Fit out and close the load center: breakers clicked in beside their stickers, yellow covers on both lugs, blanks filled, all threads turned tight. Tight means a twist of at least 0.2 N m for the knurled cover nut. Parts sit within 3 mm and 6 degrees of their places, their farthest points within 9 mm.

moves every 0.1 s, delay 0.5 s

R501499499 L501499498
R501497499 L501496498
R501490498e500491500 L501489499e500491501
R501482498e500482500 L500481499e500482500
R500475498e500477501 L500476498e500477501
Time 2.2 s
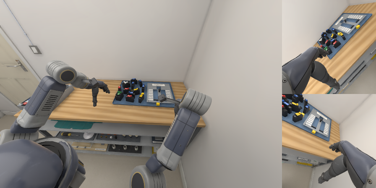C540 R550605327500600500533500595096t515488623i521606624m504606625r487607622l472604602e508606259 L446591347500600500467500405096t515512623i521394624m504394625r487393622l472396602e392588282 E519539

R500475498e500477502 L501475498e500477502
R501477499e500478501 L501477499e500479501
R501480499e500480500 L501480499e500481500
R501485499e500483498 L501485499e500484498
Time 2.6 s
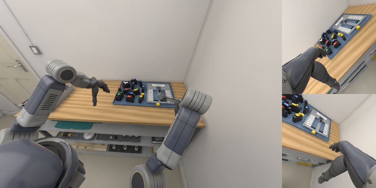C540 R550604327500600500533500595096t515488623i521606624m504606625r487607622l472604602e508605259 L446590347500600500467500405096t515512623i521394624m504394625r487393622l472396602e392588282 E519539

R501492498e501491496 L501492498e501491498
R501498498e501497498
hold
hold
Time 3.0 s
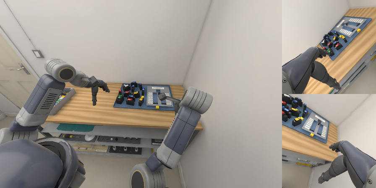C540 R550603327500600500533500595096t515488623i521606624m504606625r487607622l472604602e508605260 L446589347500600500467500405096t515512623i521394624m504394625r487393622l472396602e392587283 E519539

hold
hold
R501498499
R502496501502500500500
